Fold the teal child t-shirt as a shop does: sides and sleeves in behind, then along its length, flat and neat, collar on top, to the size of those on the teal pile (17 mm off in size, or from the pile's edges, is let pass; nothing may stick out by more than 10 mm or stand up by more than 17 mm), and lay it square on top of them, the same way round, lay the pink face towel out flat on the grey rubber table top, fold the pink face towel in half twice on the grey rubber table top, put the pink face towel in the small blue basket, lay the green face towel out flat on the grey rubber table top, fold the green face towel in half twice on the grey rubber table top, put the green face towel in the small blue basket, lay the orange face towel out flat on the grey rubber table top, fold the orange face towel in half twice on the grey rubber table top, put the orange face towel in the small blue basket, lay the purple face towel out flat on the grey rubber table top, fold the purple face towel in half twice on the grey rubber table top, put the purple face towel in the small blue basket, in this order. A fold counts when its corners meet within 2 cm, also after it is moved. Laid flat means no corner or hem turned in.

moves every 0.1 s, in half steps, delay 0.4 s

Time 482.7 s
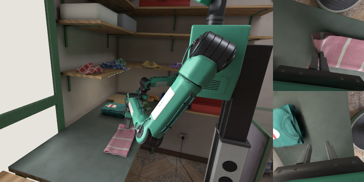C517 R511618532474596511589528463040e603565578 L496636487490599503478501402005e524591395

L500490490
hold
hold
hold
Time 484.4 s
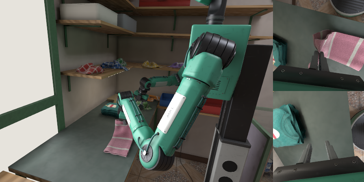C517 R512618532474596511589528463040e603565578 L492618468499591541480540411005e528592364

L487508444524500494500
L488514446524500494500
L488520449522500496500
L490526452520500497500
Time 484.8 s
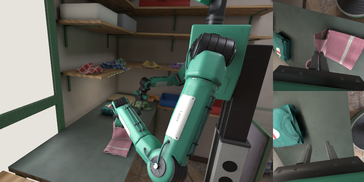C517 R512618532474596511589528463040e603565578 L489617456502583556482556419005e533589348

L492532453519500495500
L494540459515500496500
L494546466512500499500
L495550474
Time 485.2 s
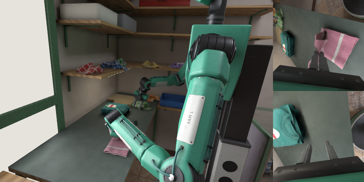C517 R512618532474596511589528463040e603565578 L486620444506572569484569430004e540585334

L497554480502500499500
L500544487
L504532495
L503516498
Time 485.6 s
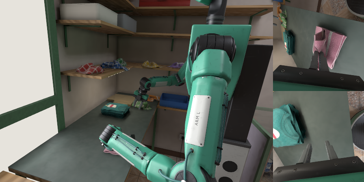C517 R511618532474596511589528463040e603565578 L484630436507564576485577437004e546584329

L502504499
hold
L502498499500502500500
hold
